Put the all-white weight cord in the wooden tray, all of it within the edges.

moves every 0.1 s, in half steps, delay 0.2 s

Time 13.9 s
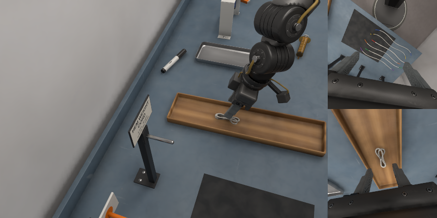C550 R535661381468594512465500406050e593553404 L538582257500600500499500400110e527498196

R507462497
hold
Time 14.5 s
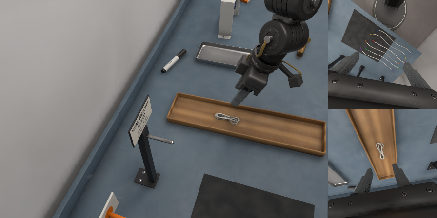C550 R537648380468594512465500406050e591536401 L538582257500600500499500400110e527498196

hold
hold
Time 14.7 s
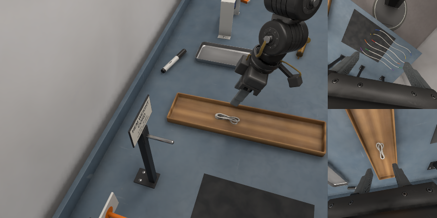C550 R537649380468594512465500406050e591536401 L538582257500600500499500400110e527498196

hold
hold
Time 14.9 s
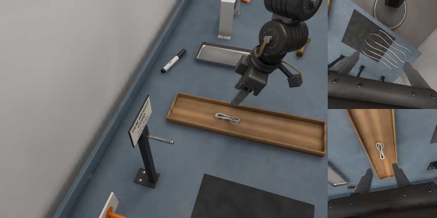C550 R537648380468594512465500406050e591536401 L538582257500600500499500400110e527498196

hold
hold
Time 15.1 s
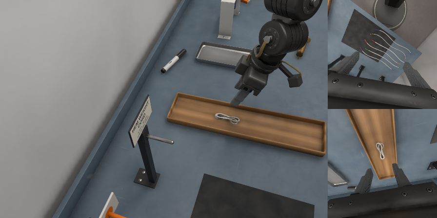C550 R537648380468594512465500406050e591536401 L538582257500600500499500400110e527498196

hold
